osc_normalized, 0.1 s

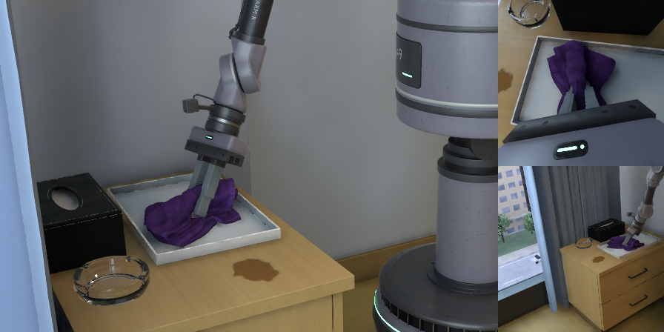R 611 158 563, 40 29 -87, 60 -80 0, 16. Camera 701 1574 1136, -13 -93 -33, -99 15 -5

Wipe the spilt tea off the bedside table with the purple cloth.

[0.000, 0.000, 0.025, 0.000, 0.000, 0.000, 0.85]
